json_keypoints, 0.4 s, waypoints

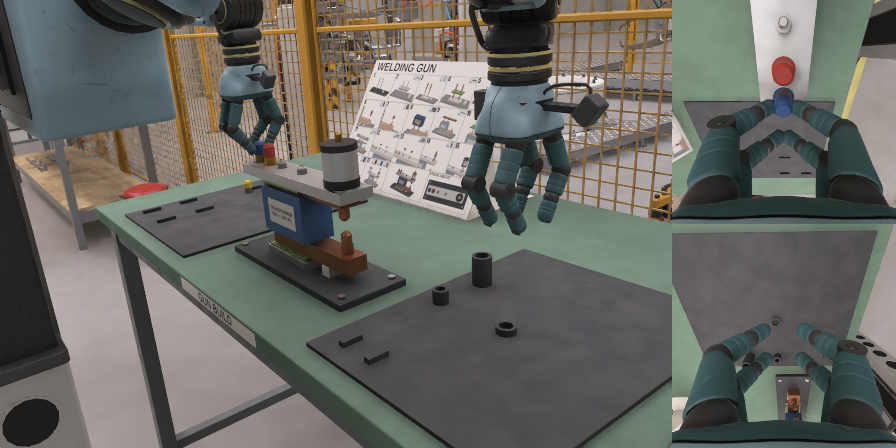R 360 -384 166, 0 0 -100, -100 0 0, 26, tips 19 -21 131, 19 21 131, -19 21 131, -19 -21 131. L 332 147 177, 0 1 -100, -100 1 0, 12, tips 19 13 130, 19 -15 131, -19 -5 127, -19 5 127. Base. Camera -129 -778 381, 52 79 -33, 81 -58 -9
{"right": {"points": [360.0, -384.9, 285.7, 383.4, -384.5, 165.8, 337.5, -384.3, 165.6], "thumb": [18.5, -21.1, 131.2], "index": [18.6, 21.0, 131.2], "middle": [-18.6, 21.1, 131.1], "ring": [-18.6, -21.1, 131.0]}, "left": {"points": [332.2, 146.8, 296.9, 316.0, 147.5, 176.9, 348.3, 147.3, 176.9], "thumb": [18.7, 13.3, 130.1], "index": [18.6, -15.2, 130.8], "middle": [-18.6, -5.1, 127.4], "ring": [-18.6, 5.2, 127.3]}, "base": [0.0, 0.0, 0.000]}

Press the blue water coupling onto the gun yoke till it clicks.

{"right": {"points": [359.6, -384.8, 285.6, 383.2, -384.5, 165.7, 336.9, -384.4, 165.6], "thumb": [18.5, -21.2, 131.3], "index": [18.6, 21.5, 131.2], "ring": [-18.6, -20.7, 131.1]}, "left": {"points": [331.1, 147.2, 292.2, 320.8, 147.6, 172.3, 341.4, 147.4, 172.2], "thumb": [18.6, -5.8, 120.5], "index": [18.6, 16.0, 113.4], "middle": [-18.6, 14.6, 114.9], "ring": [-18.6, -14.6, 114.8]}, "base": [0.1, -0.1, 0.000]}
